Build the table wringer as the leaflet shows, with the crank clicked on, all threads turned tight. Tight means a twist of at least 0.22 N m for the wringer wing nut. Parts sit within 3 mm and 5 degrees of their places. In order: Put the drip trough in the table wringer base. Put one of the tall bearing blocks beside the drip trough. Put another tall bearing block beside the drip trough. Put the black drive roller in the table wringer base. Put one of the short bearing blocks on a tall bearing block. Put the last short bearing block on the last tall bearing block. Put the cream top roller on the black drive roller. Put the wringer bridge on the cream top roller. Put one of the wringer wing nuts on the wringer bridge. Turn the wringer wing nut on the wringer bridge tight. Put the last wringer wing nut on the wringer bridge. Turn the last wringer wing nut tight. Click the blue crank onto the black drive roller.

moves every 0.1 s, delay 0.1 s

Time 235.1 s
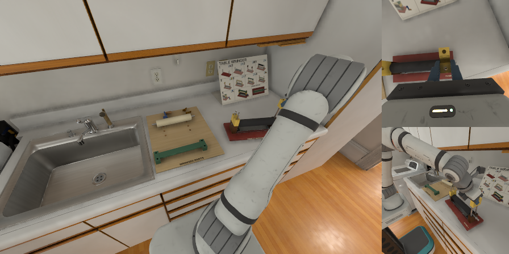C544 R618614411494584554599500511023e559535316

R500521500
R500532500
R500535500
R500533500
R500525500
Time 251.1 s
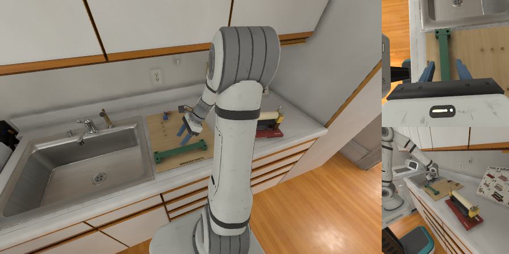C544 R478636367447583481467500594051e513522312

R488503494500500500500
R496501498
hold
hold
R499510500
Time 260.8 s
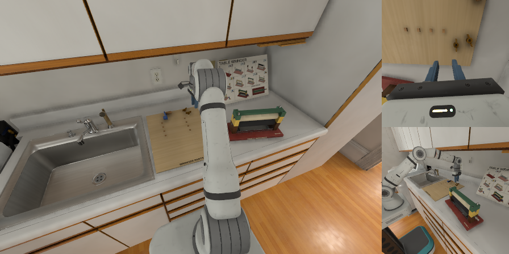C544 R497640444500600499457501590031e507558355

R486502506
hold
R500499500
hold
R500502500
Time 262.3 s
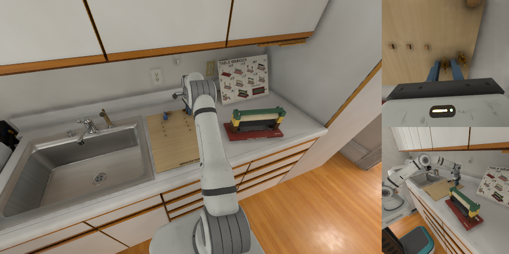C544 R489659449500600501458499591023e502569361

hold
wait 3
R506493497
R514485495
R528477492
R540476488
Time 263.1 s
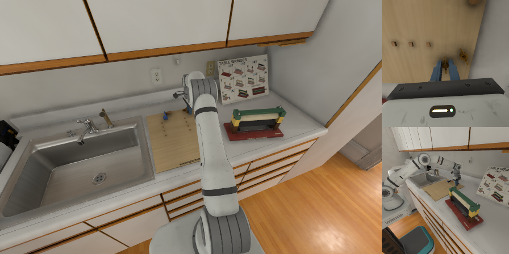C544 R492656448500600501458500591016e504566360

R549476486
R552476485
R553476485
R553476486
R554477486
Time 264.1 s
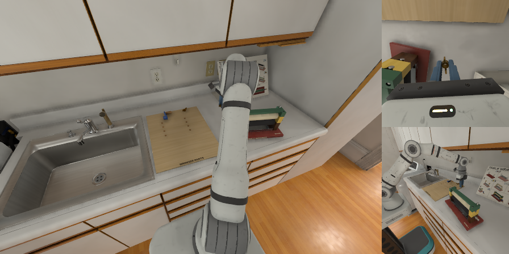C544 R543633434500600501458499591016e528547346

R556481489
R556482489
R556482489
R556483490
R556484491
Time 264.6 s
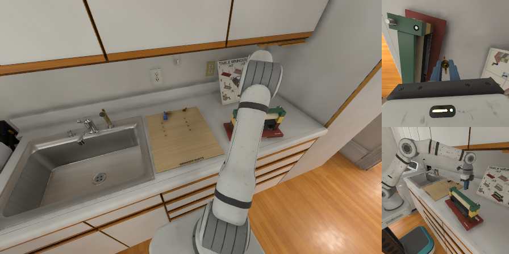C544 R572623429500600501458499591016e541547343

R557485491
R557484490
R557485490500500500500
R556488489
R554494489
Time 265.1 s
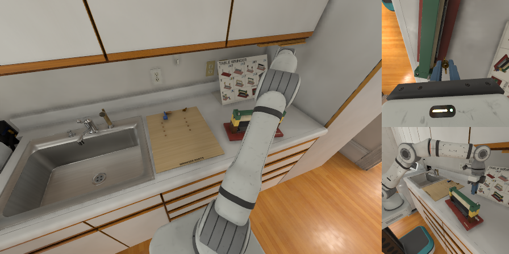C544 R601615424500600501458499591016e555554343

R545501489
R533505491
R517504495
hold
R500500500
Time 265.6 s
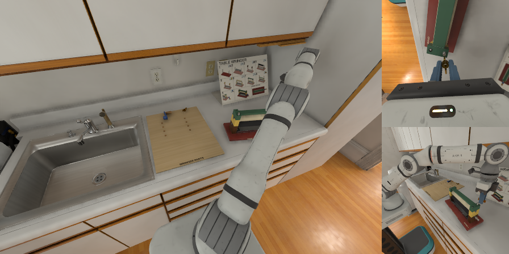C544 R621615419500600501458499591016e566564344

hold
R499500500
R495501498
R491503496
R490504495
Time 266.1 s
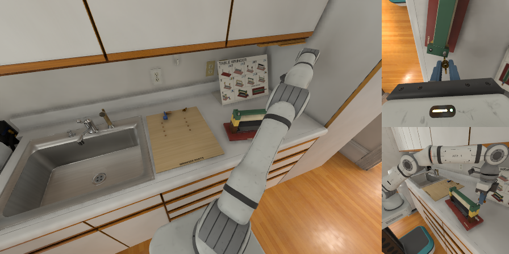C544 R620616419500600501458499591016e566563343

R491506496
R495508497
R498509498
R500509499
R500510500
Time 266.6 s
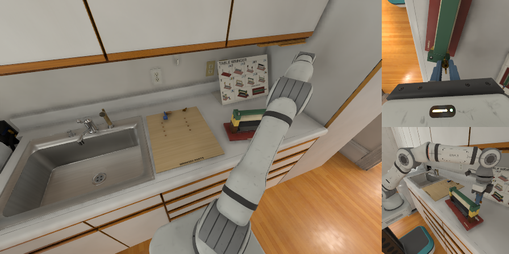C544 R617619417500600501458499591016e563558341

hold
hold
R500503500500523500500
R500503500500546501500
R500503500500558501500
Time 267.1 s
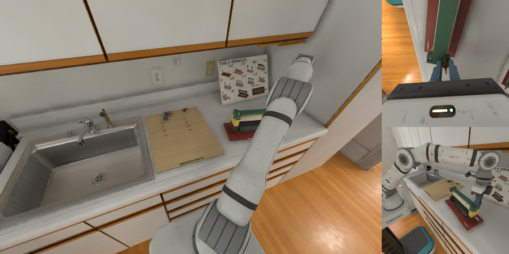C544 R617621417500600501467499594016e563558341

R500503500500560500500
R500503501500560500500
R500503501500556501531
R500503501500537501500
R500503501500517500500
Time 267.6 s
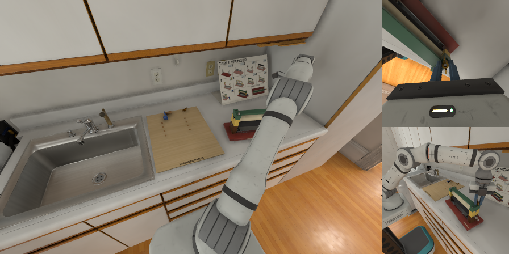C544 R617621417500600501563499578016e564558341

hold
hold
hold
hold
hold
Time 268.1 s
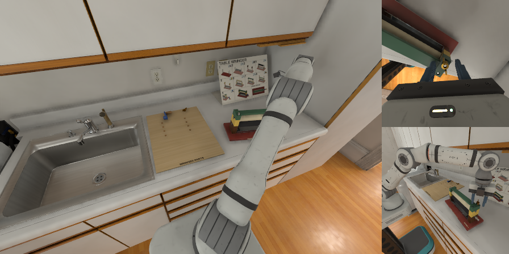C544 R617622417500600501573499568047e563558341

hold
R500496492500497500500
R500493484500495500500
R501493480500494500500
R501497481500494500500
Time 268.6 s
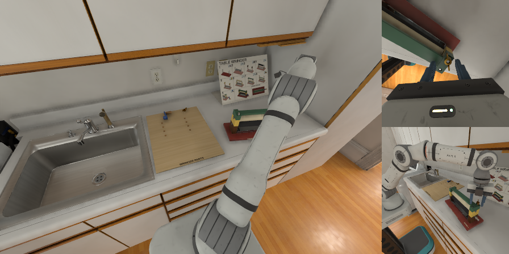C544 R617620413500600501570499571047e563554338

R498501483500494500500
R492500484500494500500
R487499489499494500500
R484499495499494500500
R481500505500493500500
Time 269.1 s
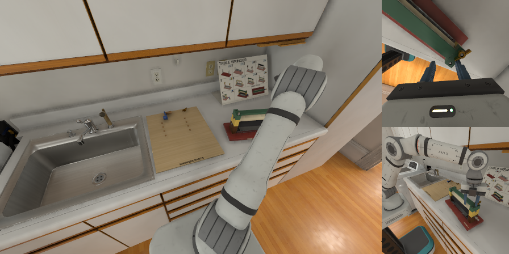C544 R614620406500600501562499578047e560546332

R480500512500493500500
R484500516500494501500
R492500517500494501500
R502500516500494500500
R509500515500494500500
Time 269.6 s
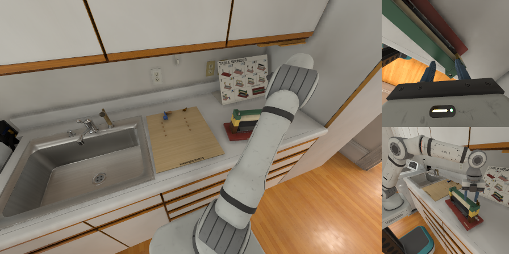C544 R607620412500600501553499585046e556546334

R513500512501493500500
R518501507501493500500
R523500498500494500500
R525500490500494500500
R521500485500494500500
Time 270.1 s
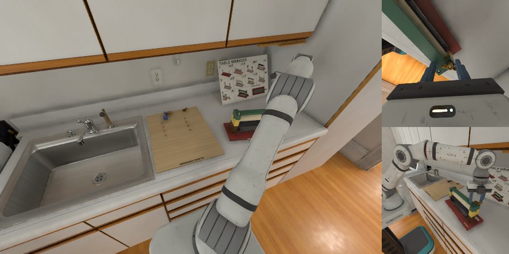C544 R615620415500600501543499590046e562554339

R513501483500494500500
R504500482500494500500
R497500482500494500500
R492499484500494500500
R486499489500494500500
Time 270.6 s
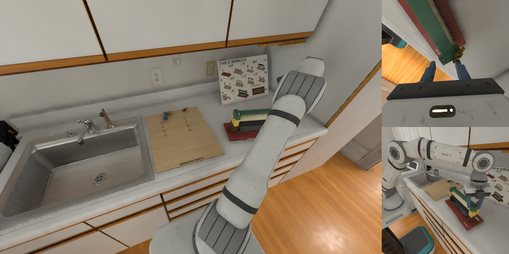C544 R619620407499600501533499594047e563550334

R481500498500494500500
R477500505500494500500
R480500510500494500500
R486499513499493500500
R496500516499493500500
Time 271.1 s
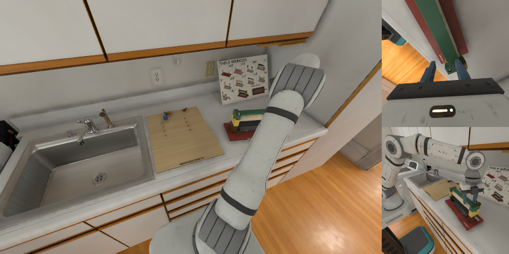C544 R610620408500600501523499597046e558545332

R503501518500494500500
R509501516501494500500
R514500512501494500500
R522500505500494500500
R527500499500494500500
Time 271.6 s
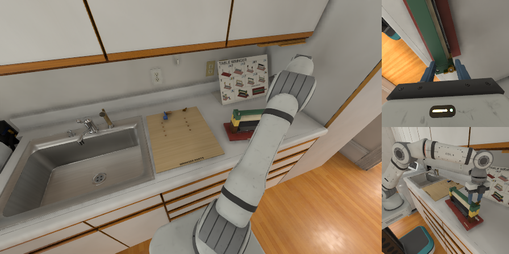C544 R613620415500600501512499599046e560552337

R525501493500494500500
R519501489500494500500
R509499484500494500500
R503499482500494500500
R497500483500494500500
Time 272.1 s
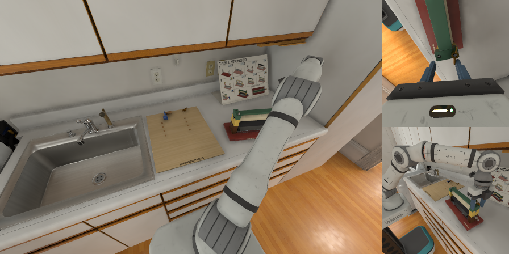C544 R622620410500600501501499600047e565555337

R491500485500494500500
R482500491500494500500
R477499496500493500500
R478499503500493500500
R483499508500494500500
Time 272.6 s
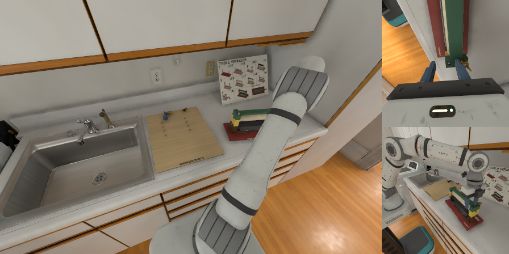C544 R616621405500600501490499600047e561547332

R491500514500494500500
R497501517500494501500
R503501518500494501500
R509501517500493500500
R518500513500493500500
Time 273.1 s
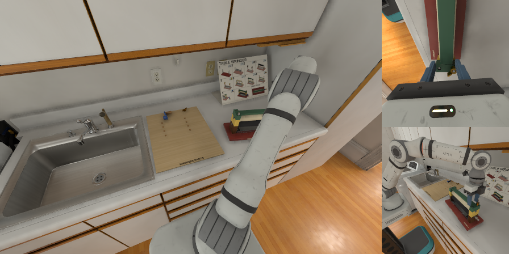C544 R613620412500600501480499598046e560550336

R525500508500494500500
R526500502500495500500
R521501496500494500500
R514500489500494500500
R509500484501494499500
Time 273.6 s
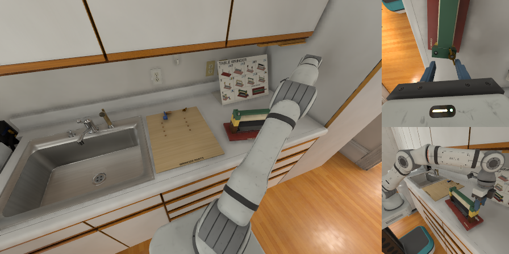C544 R623621414499600501469499595047e567560340

R504500482500494499500
R497499482500494500500
R487499485500494500500
R479499489500494500500
R478499495500494500500
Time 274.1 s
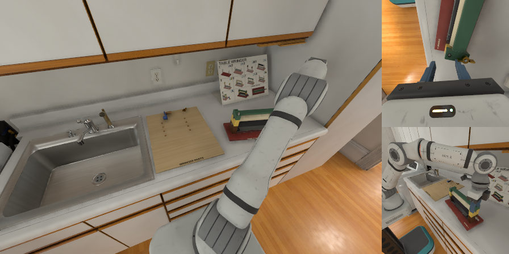C544 R622621406500600502459499591047e565552334

R481500502500494500500
R487500510500493500500
R491500515500493500500
R496500518500494501500
R502500518500494501500
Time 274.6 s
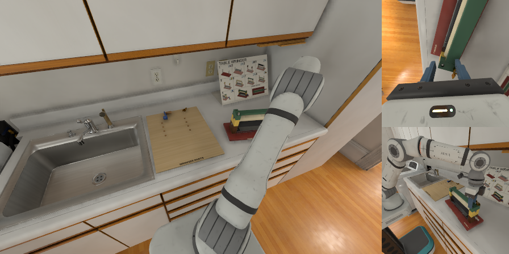C544 R615621410500600501449499586046e560548334

R508501515
R510500511
R506500510
R500500509
R497500506
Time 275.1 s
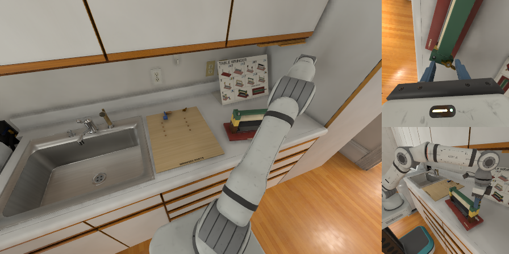C544 R617621416499600501445498584047e563556340

hold
R500500500
hold
R499500500500500500460
R500500500500500500460
R500500500500500500460
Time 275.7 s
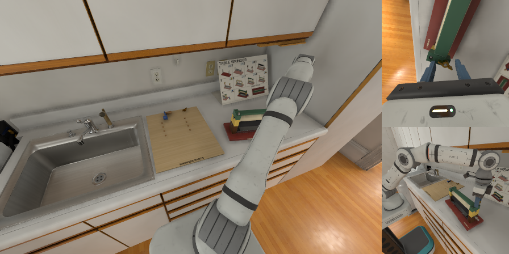C544 R617621417499600501445499584047e563557341

R500500500500500500461
hold
hold
R500499500
hold
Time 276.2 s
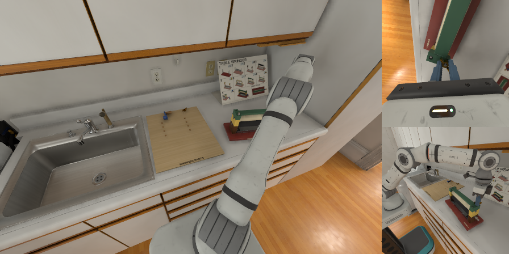C544 R617621417500600501445499584015e563557341

R500499500500504500500
R500499500500523500500
R500499500500543500500
R500499500500555500500
R500499500500558500500
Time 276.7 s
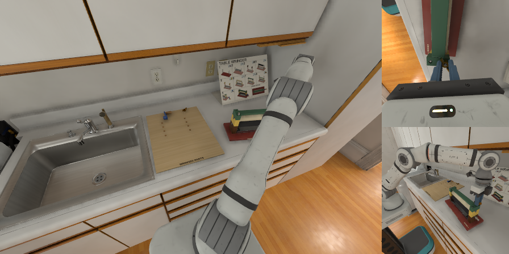C544 R617621417500600501482499598015e563557341

R500499500500558500500
R500499500500554500500
R500499500500536500500
R500499500500516500500
hold
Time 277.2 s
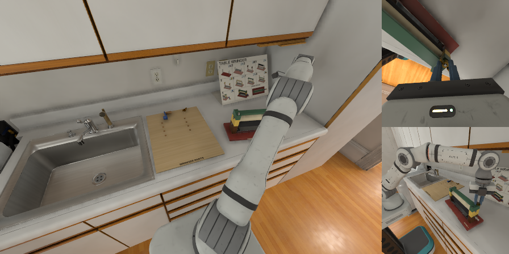C544 R617621417500600501558499581015e563557340

hold
R500499500500502500521
hold
hold
hold
hold
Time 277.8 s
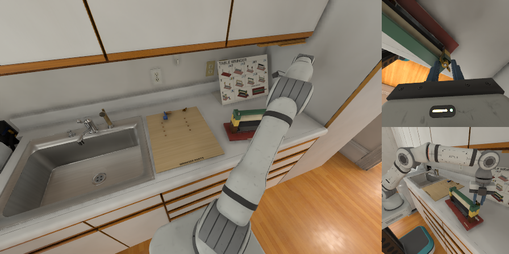C544 R617621417500600501559499580032e563557341

hold
hold
hold
R497488501500499500500
R493479502500498500500
R483480505500494500500
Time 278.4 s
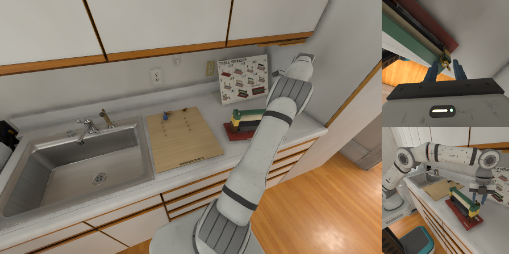C544 R616618417500600501559499581036e563557340

R473492508500490500500
R460504513500485500500
R451512515500482500500
R447516516500481500500
R447517517500481500500
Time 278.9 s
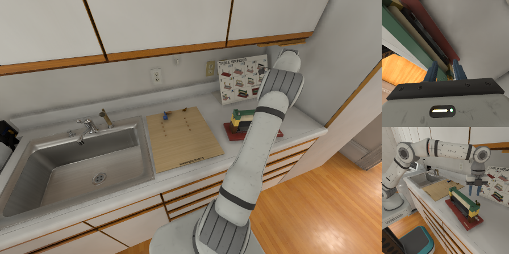C544 R598618423500600501539499592036e555552341

R447517517500480501500
R446517517500480501500
R446517517500480500500
R446516517500480500500
R446517517500480500500
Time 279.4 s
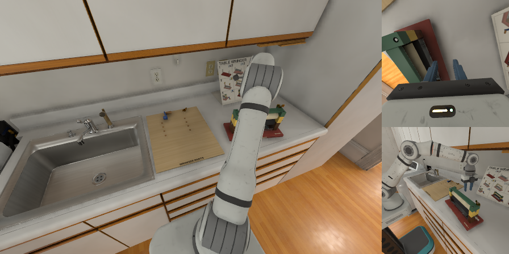C544 R570626432500600501505499600036e542549345

R447517517500481500500
R447517516500481500500
R447517516500480501500
R447517517500480501500
R447517517500480500500
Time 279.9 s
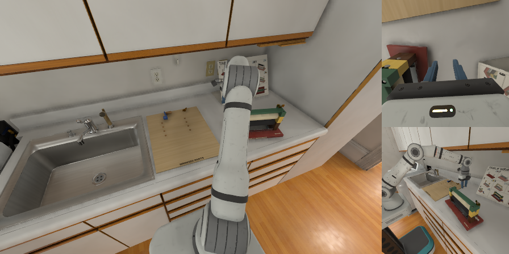C544 R543635440500600500470500596036e530552350

R446515518500481500500
R446512519500482500500
R447507522500483500500
R447503523500484500500
R447498523500486501500
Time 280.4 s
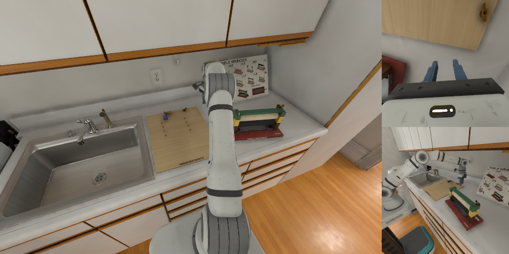C544 R516641450500600500441500581036e517561358

R447496521500488501500
R446498514501490500500
R447501506501493500500
R456502500500496500500
R469502499500497501500
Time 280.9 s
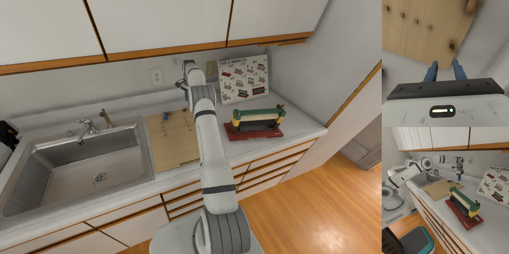C544 R489641457500600500428500569036e503575365

R484502499
hold
hold
hold
hold
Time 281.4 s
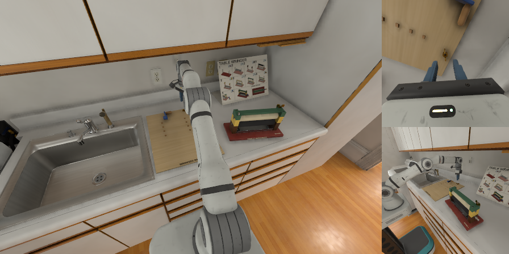C544 R482641457500600500426500568036e499578365

hold
R501511500
R501523500
R500533500
R500534500500500499500
R500530499
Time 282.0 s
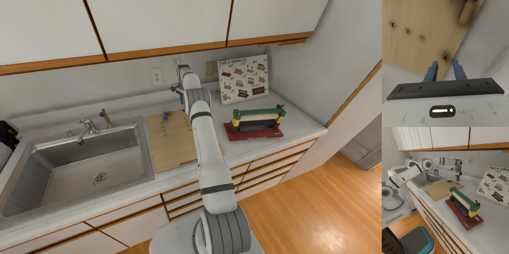C544 R483649457499600500426500568036e499579366

R500522499500500500464
R500512500
hold
R501503500
hold
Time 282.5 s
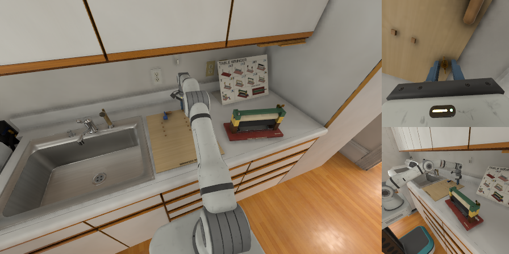C544 R482659457500600501426499568024e499582367

hold
hold
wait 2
R505491496
R510480492
R521472485
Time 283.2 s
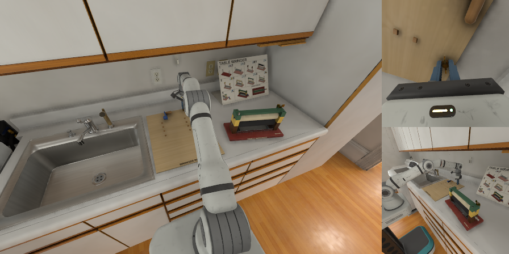C544 R484657456500600500427500568016e499581366

R531474477
R539476472
R543477469
R545476468
R546476468
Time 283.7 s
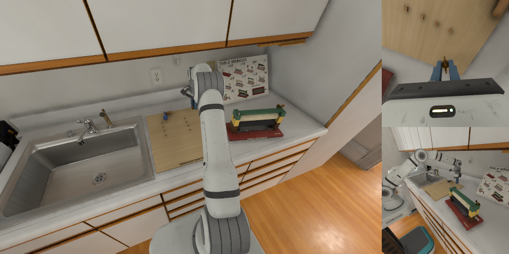C544 R501644444500600501426499568016e508559357

R546475470
R545474471
R545472473500501500500
R545470475
R545469477
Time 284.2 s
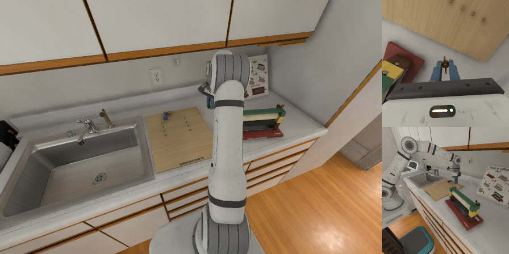C544 R524631429500600501427499568016e519542342

R545469477
R545470476
R545473473
R543481468
R540489465
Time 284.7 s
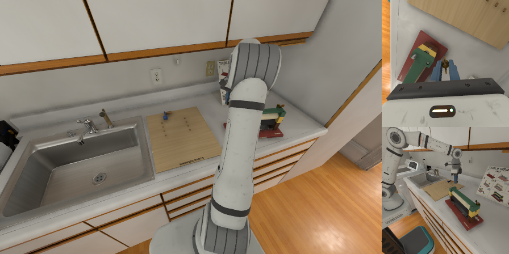C544 R547617416500600501427499568016e527533330

R531496468
R521500476
R510501487
hold
hold
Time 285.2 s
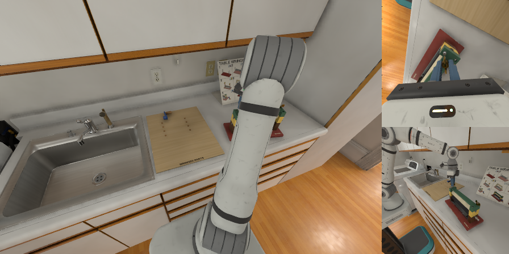C544 R559615404500600501427499568016e531527320

hold
R497502496500500501500
R493503493501500501500
R492505492
R493505494
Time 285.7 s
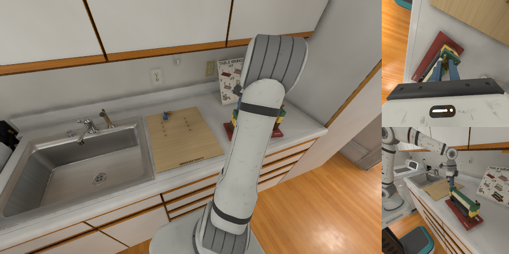C544 R557616403499600501427498568016e531527319

R497508497
R499509499
R500510499
R500509500
R500506500
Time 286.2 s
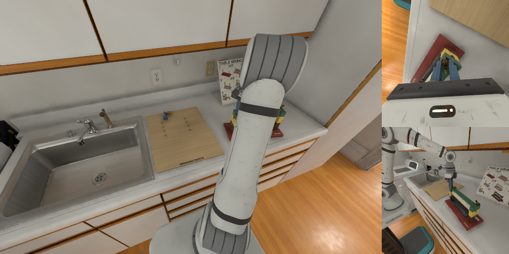C544 R556621401499600501427498568016e530526318

hold
hold
R500503500500523500500
R500503500500546500500
R500503500500558501500
R499503501500560501500
